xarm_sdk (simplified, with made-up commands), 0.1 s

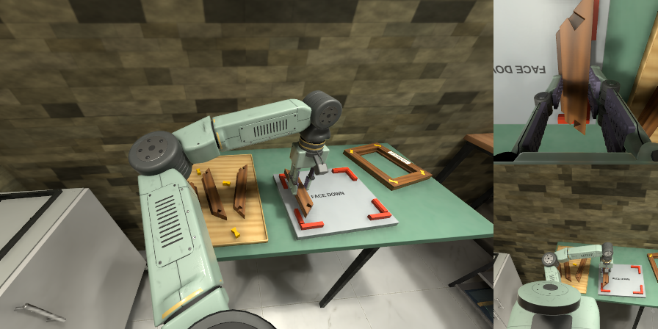R 605 -256 84, 0 0 -100, 4 100 0, 33. Base. Camera 240 -16 490, 77 -15 -62, -19 -98 0
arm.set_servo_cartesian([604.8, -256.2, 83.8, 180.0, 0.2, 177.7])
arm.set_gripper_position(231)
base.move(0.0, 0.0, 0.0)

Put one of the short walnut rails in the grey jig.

arm.set_servo_cartesian([604.8, -256.2, 78.8, 179.9, 0.3, 177.8])
arm.set_gripper_position(162)
